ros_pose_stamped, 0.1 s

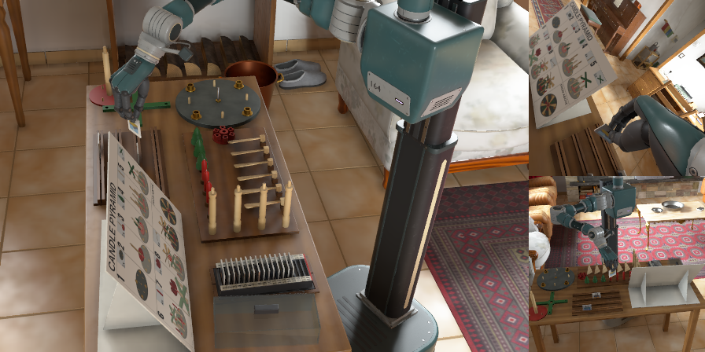R 552 -364 233, 6 1 -100, 98 20 6, 0, tips 15 39 124, 23 54 125, 6 52 126, -10 41 58, -21 40 52. Base. Camera 1134 878 1155, -48 -61 -63, -81 59 5
pose: {position: {x: 0.5517, y: -0.3645, z: 0.2331}, orientation: {x: 0.633, y: 0.773, z: 0.022, w: 0.021}}
gripper: {position: 0.0000}
thumb: {thumb_x: 0.0150, thumb_y: 0.0387, thumb_z: 0.1244}
index: {index_x: 0.0231, index_y: 0.0536, index_z: 0.1246}
middle: {middle_x: 0.0064, middle_y: 0.0519, middle_z: 0.1257}
ring: {ring_x: -0.0098, ring_y: 0.0409, ring_z: 0.0578}
little: {little_x: -0.0213, little_y: 0.0401, little_z: 0.0524}
base: {forward: 0.0000, left: 0.0000, turn_left: 0.000}

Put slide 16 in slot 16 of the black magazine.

pose: {position: {x: 0.5348, y: -0.3092, z: 0.2524}, orientation: {x: 0.512, y: 0.859, z: 0.025, w: 0.017}}
thumb: {thumb_x: 0.0159, thumb_y: 0.0463, thumb_z: 0.1213}
index: {index_x: 0.0223, index_y: 0.0505, index_z: 0.1233}
middle: {middle_x: 0.0056, middle_y: 0.0483, middle_z: 0.1241}
ring: {ring_x: -0.0098, ring_y: 0.0419, ring_z: 0.0558}
little: {little_x: -0.0213, little_y: 0.0411, little_z: 0.0514}
base: {forward: 0.0000, left: -0.0001, turn_left: 0.000}
